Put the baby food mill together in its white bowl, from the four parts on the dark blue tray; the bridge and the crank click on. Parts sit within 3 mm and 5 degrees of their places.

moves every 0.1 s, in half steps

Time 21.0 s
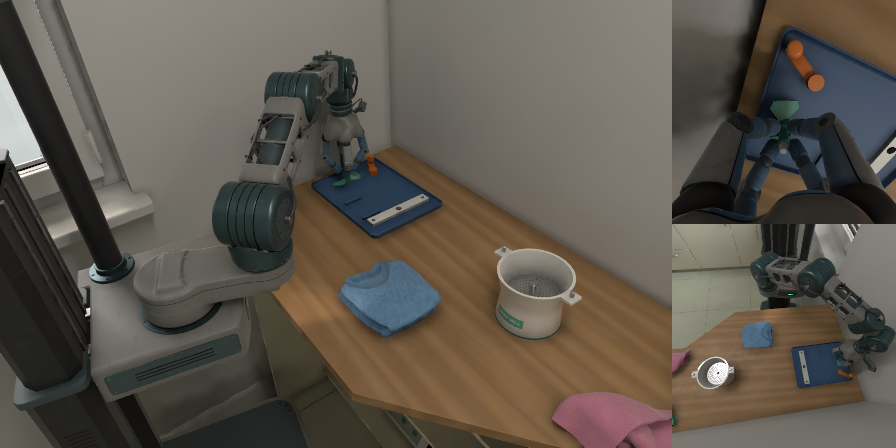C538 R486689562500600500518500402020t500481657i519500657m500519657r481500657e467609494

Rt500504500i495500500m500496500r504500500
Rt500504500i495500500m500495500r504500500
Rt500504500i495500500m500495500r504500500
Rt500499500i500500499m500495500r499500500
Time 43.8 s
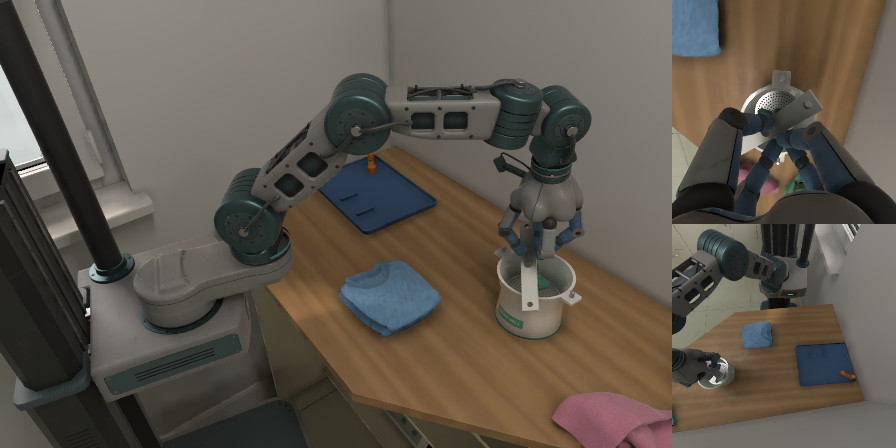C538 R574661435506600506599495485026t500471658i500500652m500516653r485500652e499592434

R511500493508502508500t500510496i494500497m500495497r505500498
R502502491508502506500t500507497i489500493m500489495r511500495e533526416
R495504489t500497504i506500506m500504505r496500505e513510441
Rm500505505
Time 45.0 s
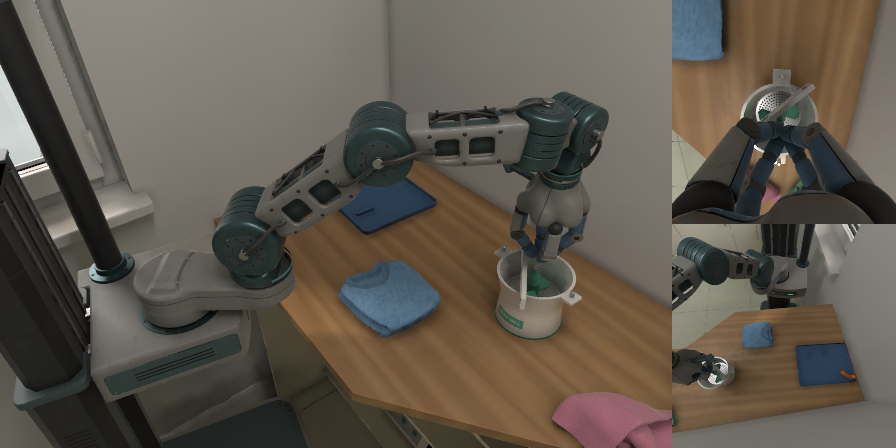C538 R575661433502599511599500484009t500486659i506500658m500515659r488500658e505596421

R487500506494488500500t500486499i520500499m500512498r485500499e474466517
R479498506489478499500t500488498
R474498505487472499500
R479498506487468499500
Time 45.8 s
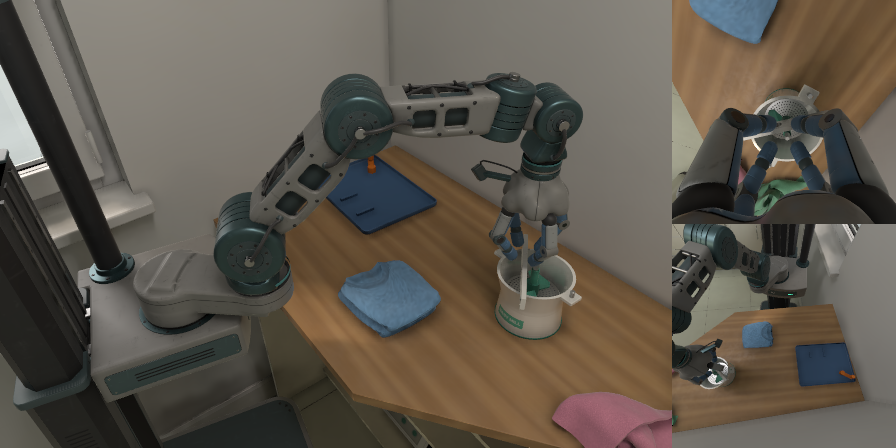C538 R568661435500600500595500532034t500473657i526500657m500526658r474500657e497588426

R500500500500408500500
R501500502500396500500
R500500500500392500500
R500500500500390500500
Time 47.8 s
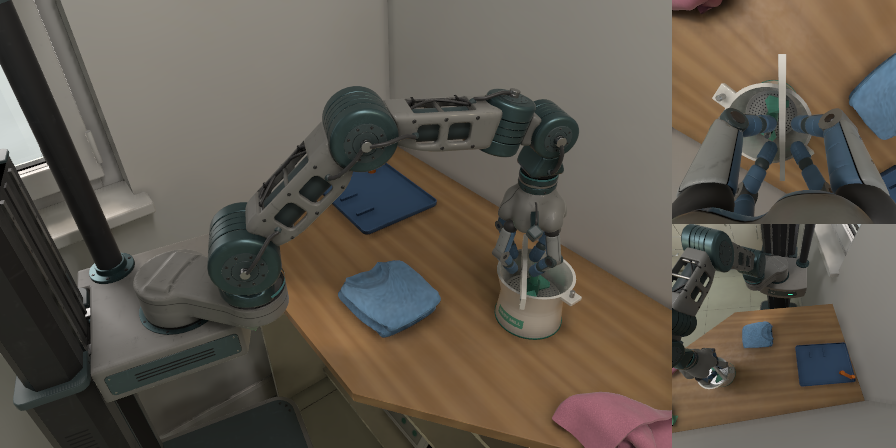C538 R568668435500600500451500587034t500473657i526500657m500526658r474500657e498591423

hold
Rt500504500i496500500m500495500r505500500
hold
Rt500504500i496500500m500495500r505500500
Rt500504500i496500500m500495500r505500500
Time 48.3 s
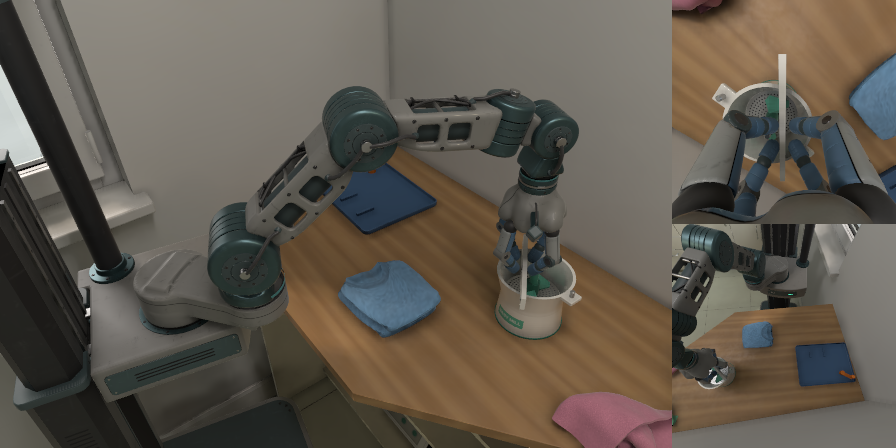C538 R568668435500600500451500587025t500478657i522500657m500521658r479500657e498591423

Rt500504500i496500500m500495500r505500500
Rt500504500i496500500m500495500r505500500
Rt500504500i496500500m500495500r505500500
Rt500504501i496500501m500499500r500500499
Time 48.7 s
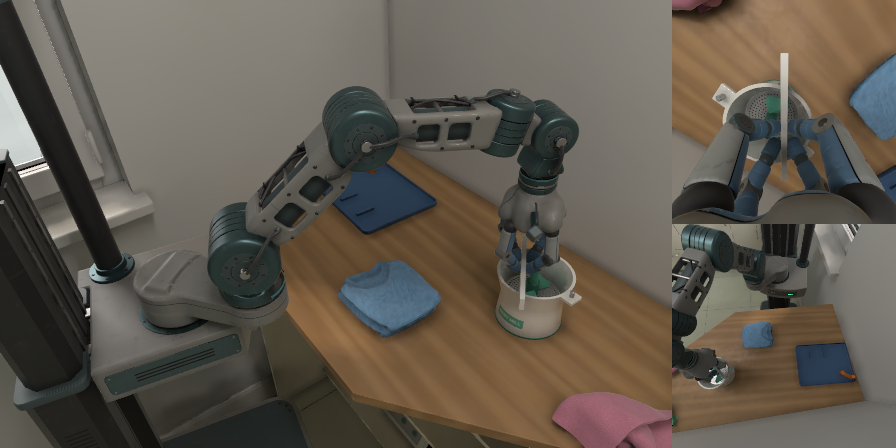C538 R568668435500600500451500587016t500482657i518500658m500517658r483500658e498591423

Rt500502500i495500500r500500499
Rt500502498i495500497m500493496r507500497
Rt500507495i488500493m500484492r516500493
R500500500t500512493i481500489m500478488r522500489
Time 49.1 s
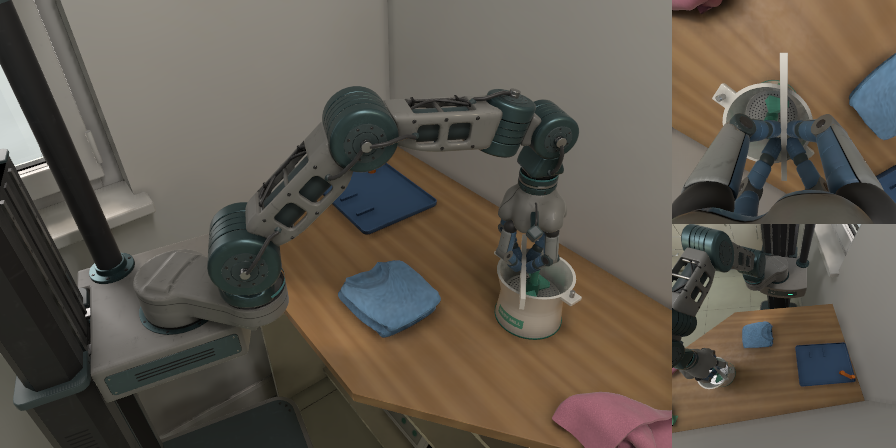C538 R568668435500600500451500587012t500484656i516500657m500515657r484500657e498591423

Rt500512493i481500488m500478488r521500488
Rt500511494i482500489m500479488
hold
Rr520500489
hold
hold
hold
R499500498
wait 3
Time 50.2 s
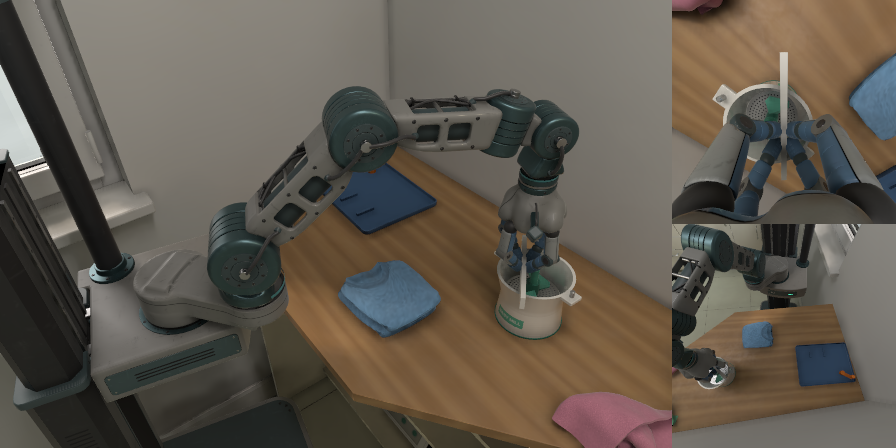C538 R568668435500600500451500587011t500485656i515500656m500515657r485500657e498591423

Re502508493
hold
Re501514487
R501494502
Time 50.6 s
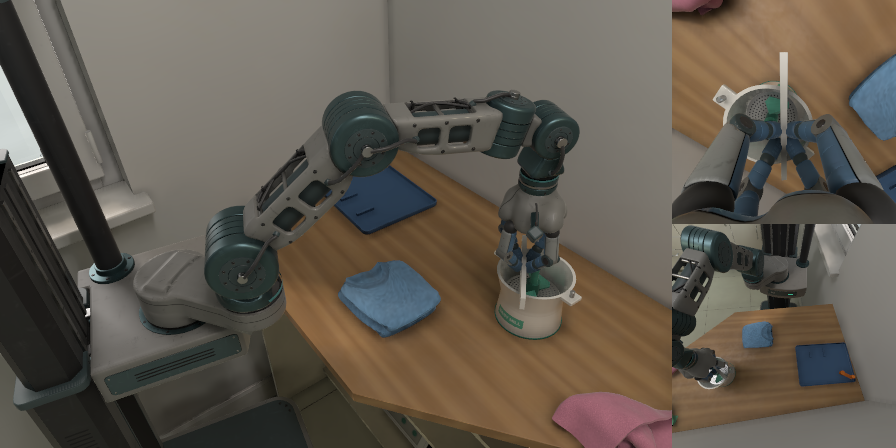C538 R568668434500600500451500587011t500485656i515500656m500515657r485500657e498593421

R500476500
R500462500500504500500
R501466502500516500500
R502480499500528500500
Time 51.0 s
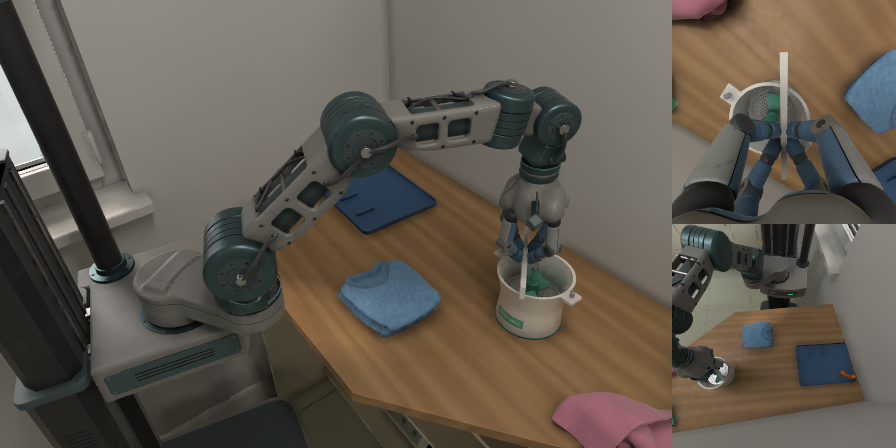C538 R568662435500600500456500590011t500485656i515500656m500515657r485500657e497592421

R504492501500534500500t500510495m499480488
R504496501500538500500m499480488
R506498500500540500500m499480488
R507500502500540500500m499480489
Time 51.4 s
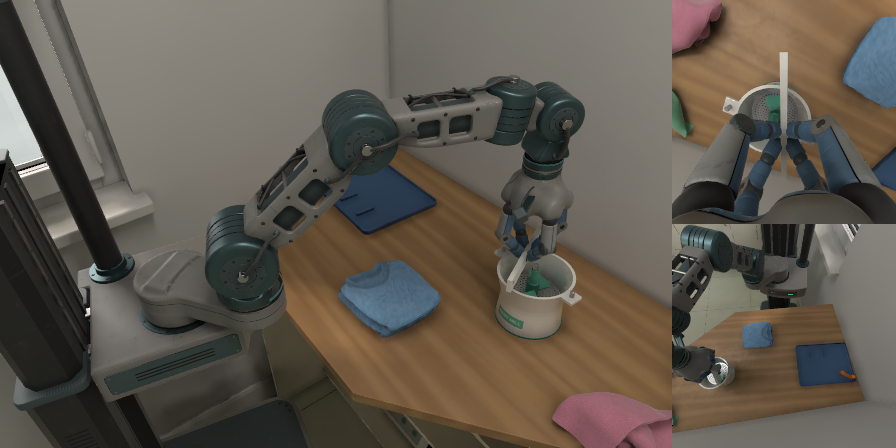C538 R569661435500600500478500598011t500485656i515500656m500515657r485500657e498592422

R509500502500540500500m498480489
R509500502500538500500m498480488e511512501
R509500502500538500500m498479488r521500488
R509502502500540500500m498479488
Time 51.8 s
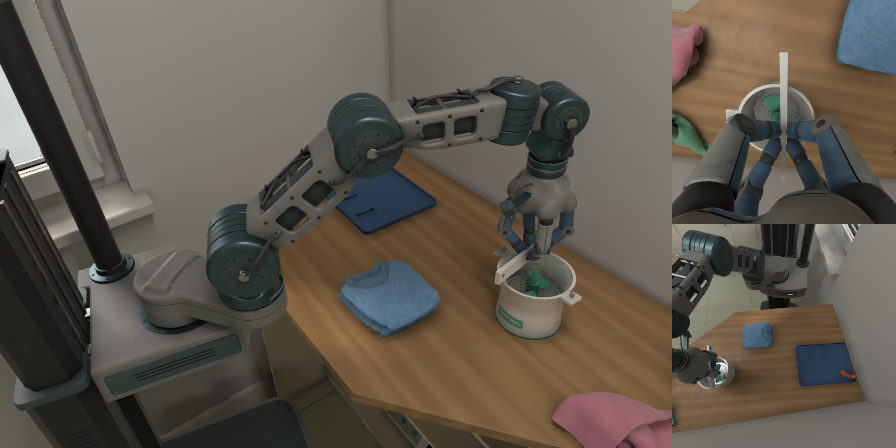C538 R571661435500600500510500599011t500485656i515500656m500515657r485500657e500594423

R509500502500540500500m498479488
R509498502500538500500m498480488
R510498499500538500500m498480488
R511500501500538500500m498479488
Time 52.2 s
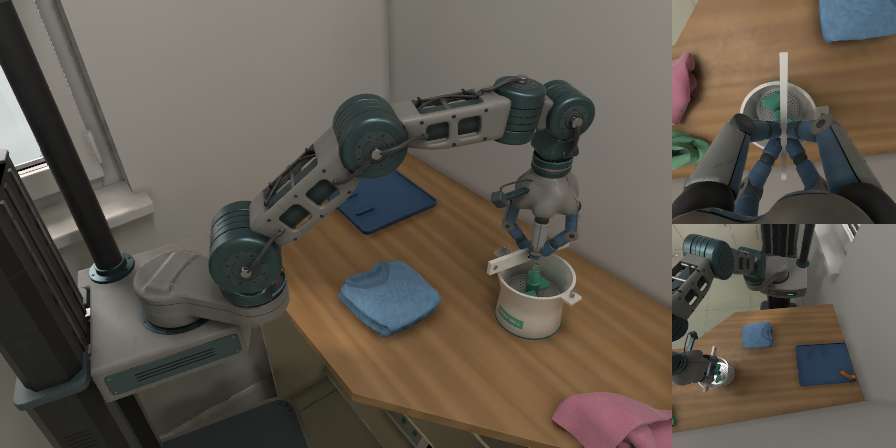C538 R573661435500600500535500594011t500485656i515500656m500515657r485500657e502595424

R511502501500540500500m498479488
R509500504500540500500m498480488
R509500502504538501500m498480488
R511500501508538500500m498480488
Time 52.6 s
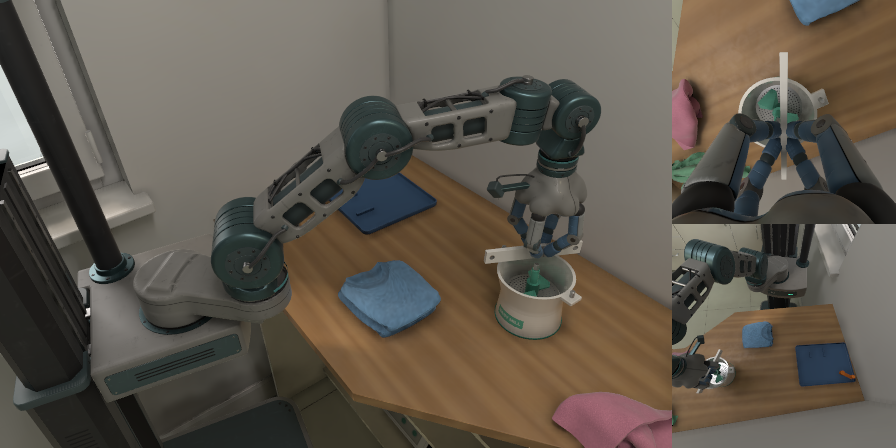C538 R575661436500600501563499578011t500485656i515500656m500515657r485500657e504597425

R510500497510538499500m498480488
R504500499512536499500m498480488
R500502500515536496500m498480488
R501502498517536495500m498480488e512516476
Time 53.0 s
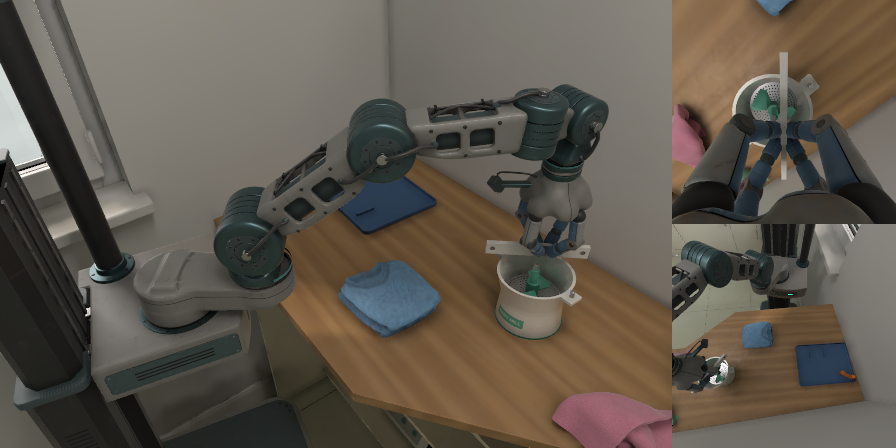C538 R577661436503600509582492557011t500485656i515500656m500515657r485500657e505597423

R504500499518536497500m498480488e511518466
R506504500518536497500m497480488e486484471
R502502499519536495500m497480488
R499500496518534491500m497480488
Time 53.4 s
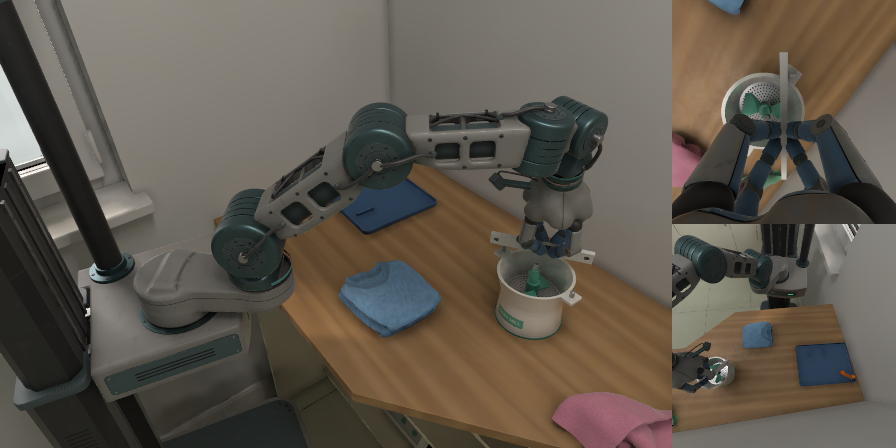C538 R578661436510598520593484532011t500485656i515500656m500515657r485500657e503595418

R502500499518534489500t499510495m497480488
R501502498517534487500t499510495m497480488
R499500496517534487500t499510495m497480488
R498502499515534486500t499510495m497480488
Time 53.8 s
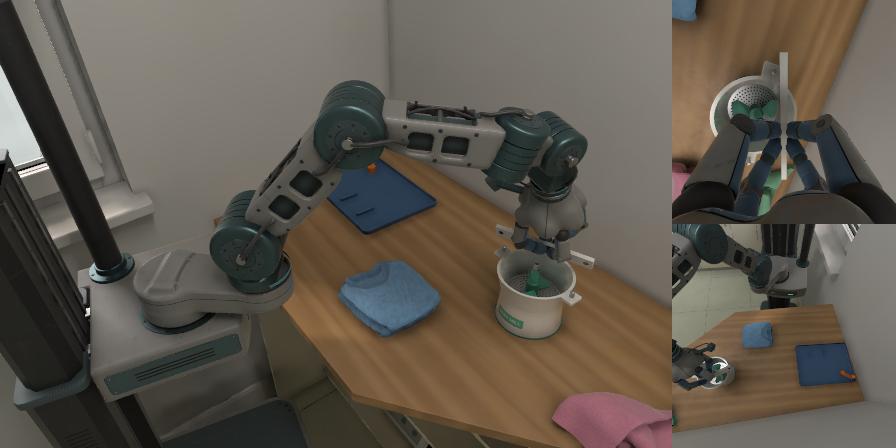C538 R579661437522594527596475509011t500485656i515500656m500515657r485500657e495586417

R498506499514532484500t499510495m497480488
R496508499514532484500t499510495m497480488
R496510499514532482500t499510495m497480488
R496516501513528480500t499510495m497480488
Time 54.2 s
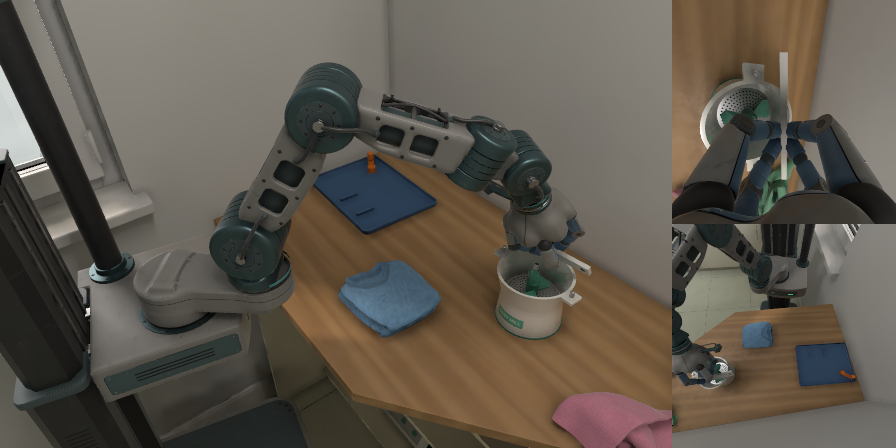C538 R579663436542586530591463480011t500485656i515500656m500515657r485500657e486579418

R496524501513516480500t499510495m497480488
R498526499512504482500t499510495m497480488
R501522496506500490500t499510495m497480488
R499516498t499510495m497480488
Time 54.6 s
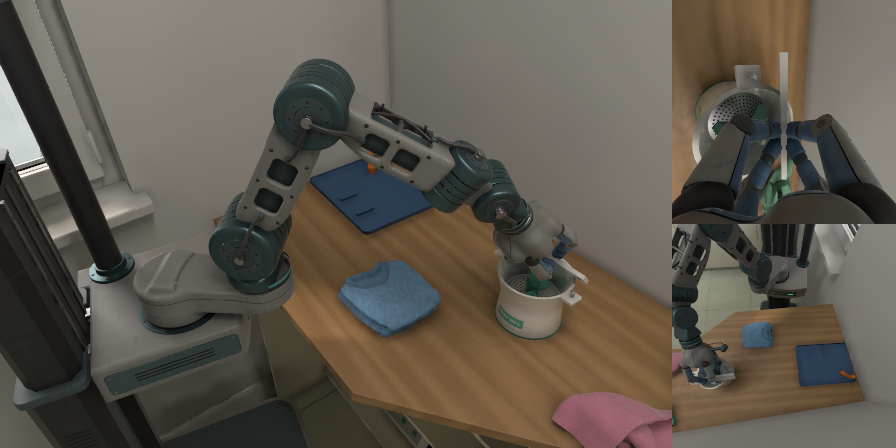C538 R579667436553578533584455471011t500485656i515500656m500515657r485500657e484578417

R499512502t499510495m497480488
R501508502t499510495m497480488
Rt499510495m497480488
Rt499510495m497480488
Rt499510495m497480488
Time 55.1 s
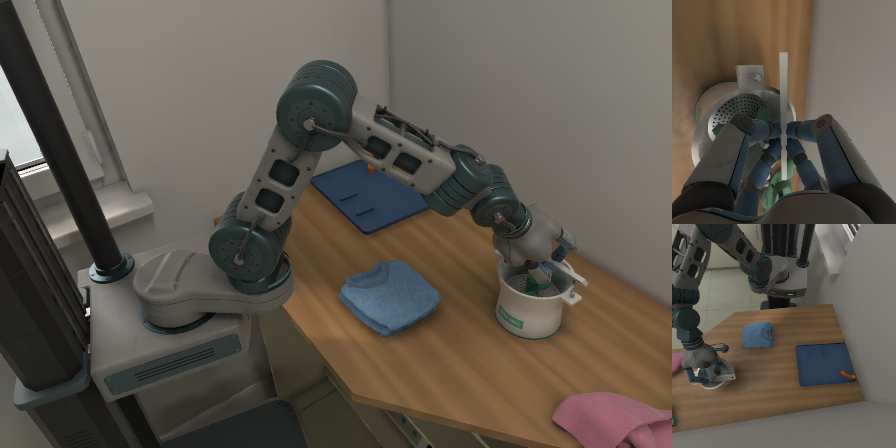C538 R579669436554578532584454471011t500485656i515500656m500515657r485500657e485579417

Rt499510495m497480488
R500502500t499510495m497480488
R498504499t499510495m497480488
Rt499506497i489500494m498486493r514500493
Rt500501500i497500499m499497499r503500499
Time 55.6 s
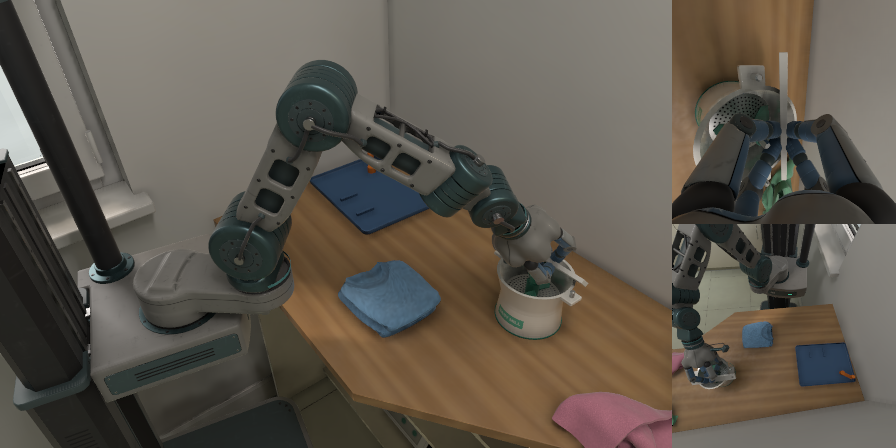C538 R579669436554578532584454471012t500484656i515500656m500515657r485500657e485579417

Rt500499500i501500500m500502500r498500500
Rt500497500i503500500m500503500r497500500
Rt500493500i507500500m500508500r492500500
Rt500485500i515500500m500516500r485500499
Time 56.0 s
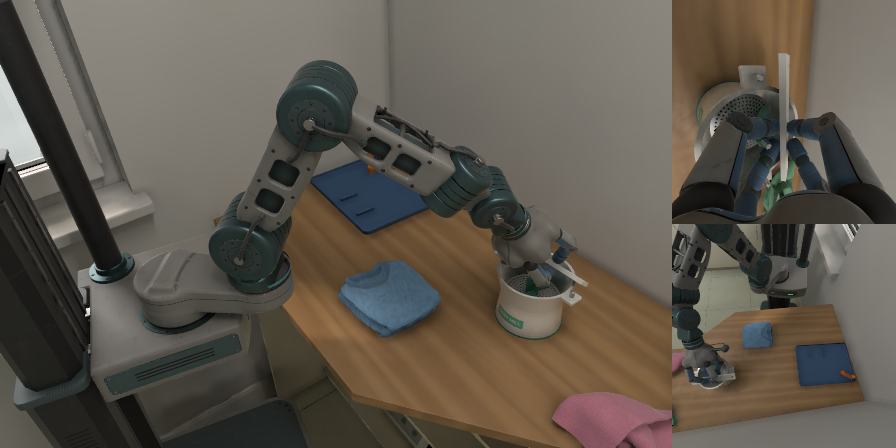C538 R579670436554578532584454471023t500478656i520500657m500521657r479500657e485579417

Rt500487501m500515500r486500500
Rt500494501i508500501m500508500r493500500
hold
Rt500501499i497500499m500496499r504500499
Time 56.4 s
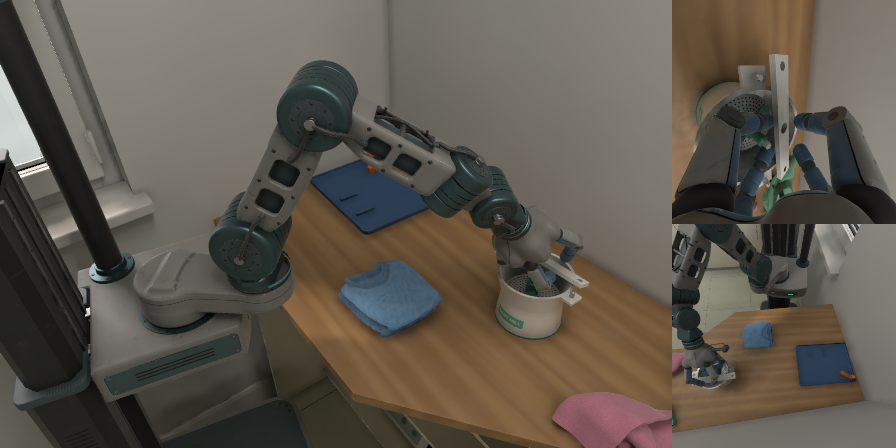C538 R579669436554578532584454471043t500469657i531500657m500531657r469500657e485579417

Rt500507498i488500496m500487496r513500496
R495500497t500500501i500500501m500500501r500500501
R492500494t500499501i504500501m500503501r497500501
R490500492t500497501i506500502m500506502r494500502
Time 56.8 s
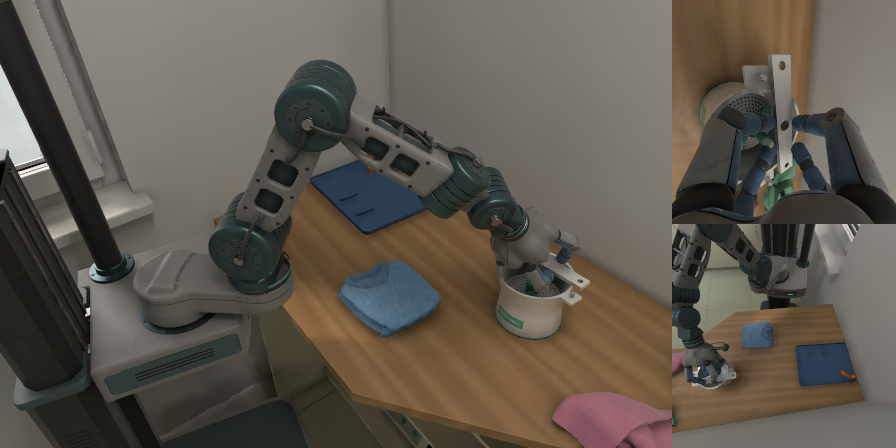C538 R578669435554578532584454471039t500470657i529500657m500529657r472500657e485578417

R488500493
R488500493
R490498492501500502500
R495494495498500507500
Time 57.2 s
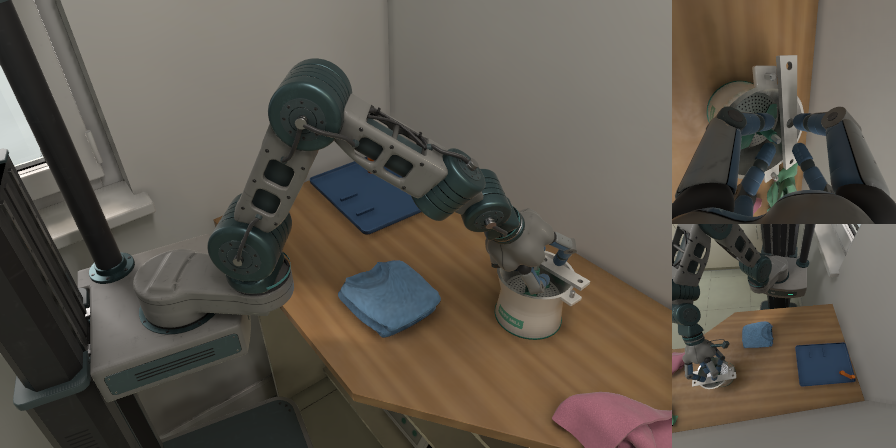C538 R575669434553578532584455471041t500470657i530500657m500530657r470500657e483578416

R499490498493500512500t500494500i506500500m500506500r493500500
R503482503487500520500
R505480505484500525500i505500500m500505500r495500500
R508478506481500530500
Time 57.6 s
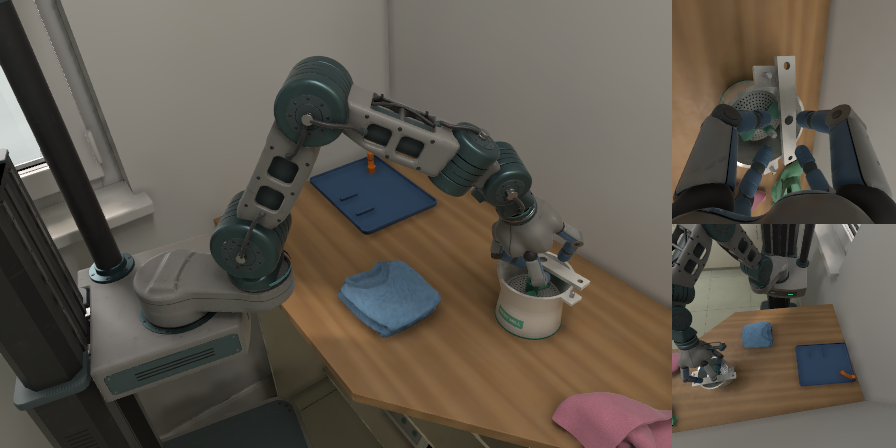C538 R575666434540588525590466474053t500464657i536500658m500536657r464500658e484578419

R512480507479500530500
R515484510480500532500
R515490510482500532500
R515496510481500530500
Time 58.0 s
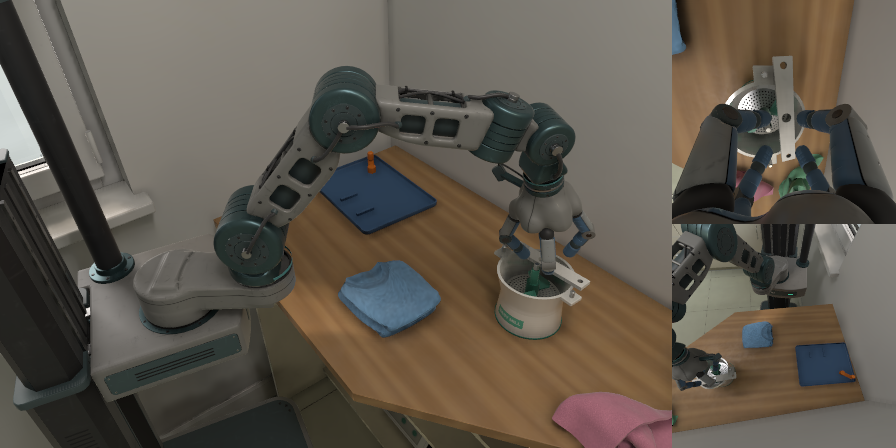C538 R578663435519597512596484478054t500464657i536500658m500536657r464500658e494584425

R513500509481498528500
R509500510484498525500
R506502507487500520500
R503502503491500513500
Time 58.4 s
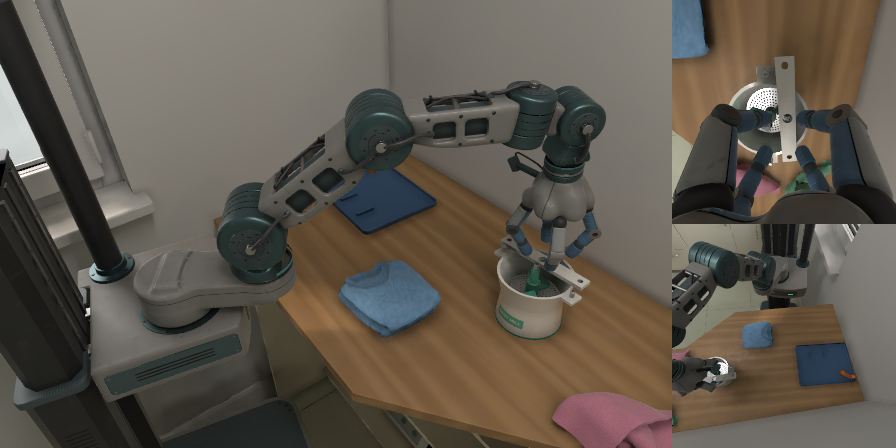C538 R579663436503600502598497480054t500464657i536500658m500536657r464500658e505596430

R501500502496500507500
R500500500
hold
R501500502
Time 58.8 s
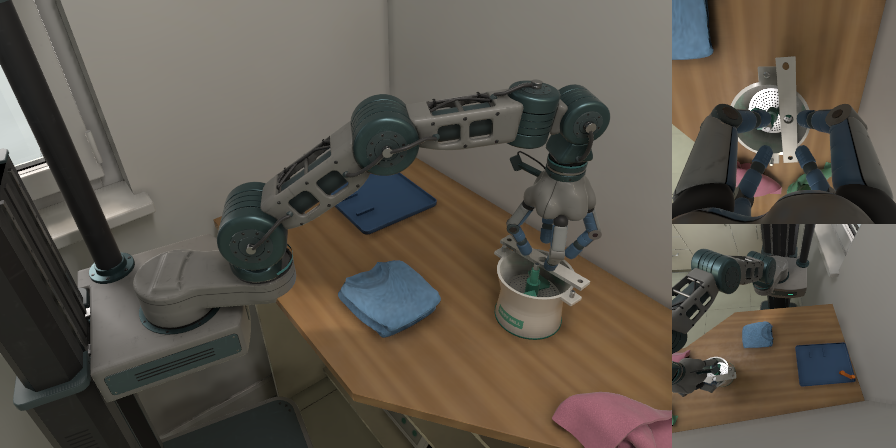C538 R579663436500600500598500480054t500464657i536500658m500536657r464500658e507599432

hold
hold
R503506503498496501500
R505512509498492501500
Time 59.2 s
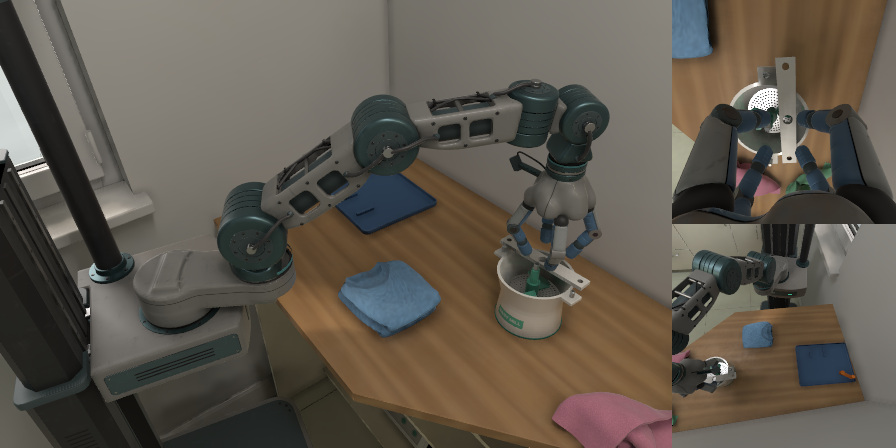C538 R579664437500600500598500482054t500464657i536500658m500536657r464500658e507599432

R505522511500490500500
R503528505
R502526501500498500500
R500518500
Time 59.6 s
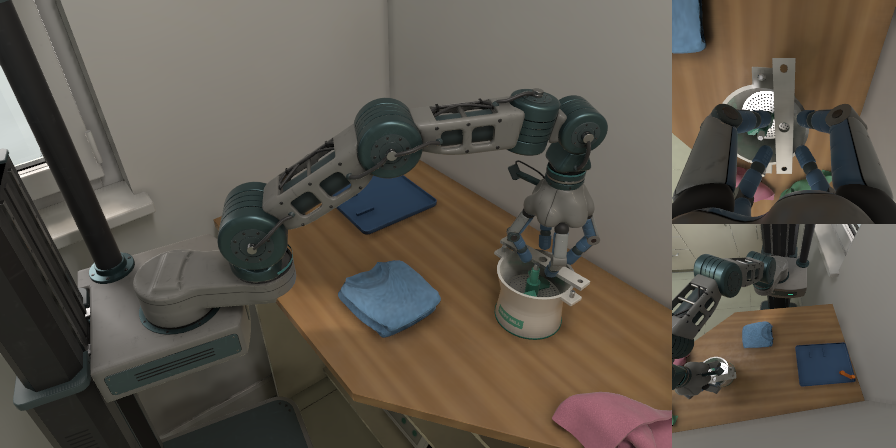C538 R580669438500600500599500485054t500464657i536500658m500536657r464500658e508601433

R493510498
R490504492
R489500489
R487500491
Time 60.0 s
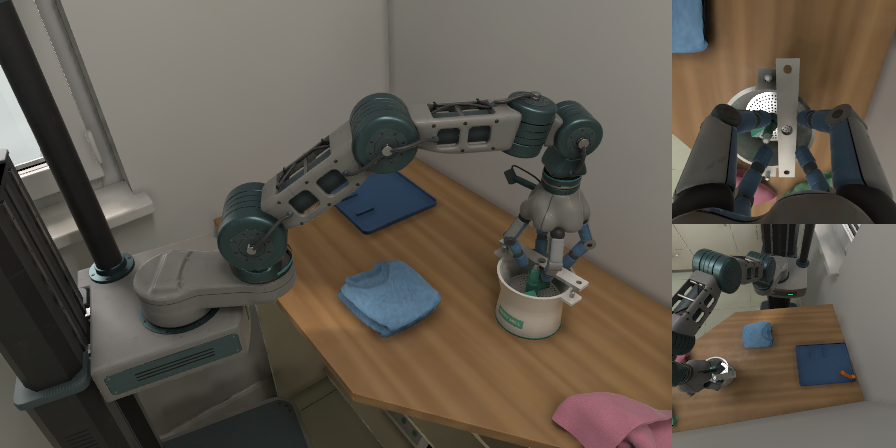C538 R578670437500600500599500485054t500464657i536500658m500536657r464500658e506598432

R493502496
R498504499
R502506499
R502506499
